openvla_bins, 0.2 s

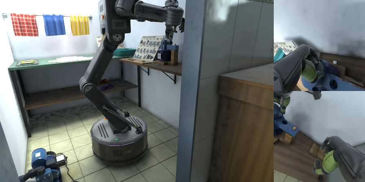R 322 -440 1257, 4 95 32, 87 -19 46, 23, tips 17 21 106, 17 73 107, 6 44 74, -10 40 66, -21 39 60. L 322 -464 1552, 3 95 32, -28 31 -91, 3, tips 18 -34 106, 18 -60 107, 7 -43 72, -10 -40 64, -21 -39 58. Base. Camera 1027, -3 -95 -32

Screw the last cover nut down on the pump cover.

128 128 128 128 128 128 63 128 128 128 128 128 128 128 128 128 128 128 128 128 128 128 129 130 128 127 126 128 1 130 120 123 130 135 123 128 128 125 128 128 125 128 128 126 128 128 128
